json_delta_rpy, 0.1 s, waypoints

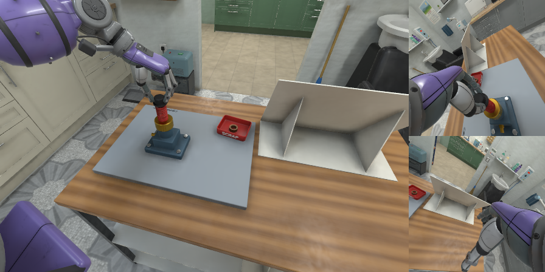R 427 -202 1181, 0 0 -100, 100 0 0, 96, tips 15 -12 123, 21 106 124, 4 106 125, -13 107 122. L 473 377 1020, 1 0 -100, -61 79 -1, 22, tips 17 -27 124, 24 -63 126, 6 -64 125, -10 -43 56. Base. Head 31 45. Camera 158 42 1309, 61 37 -71, 52 -86 0

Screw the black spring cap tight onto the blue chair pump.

{"right": {"position": {"x": -0.1, "y": -0.8, "z": 0.2}, "rotation": {"roll": 0.0, "pitch": 0.1, "yaw": 0.0}}, "left": {"position": {"x": 3.6, "y": -4.1, "z": 0.0}, "rotation": {"roll": 0.1, "pitch": 0.2, "yaw": 0.3}, "grip": 0.08, "thumb": {"thumb_x": -0.5, "thumb_y": -11.5, "thumb_z": -3.0}, "index": {"index_x": -1.5, "index_y": 6.5, "index_z": -2.0}, "middle": {"middle_x": 0.0, "middle_y": 3.5, "middle_z": -1.0}, "ring": {"ring_x": 0.0, "ring_y": 0.9, "ring_z": -0.1}}, "base": {"forward": 0.0, "left": 0.1, "turn_left": 0.0}, "head": {"pan": -0.2, "tilt": 0.0}}
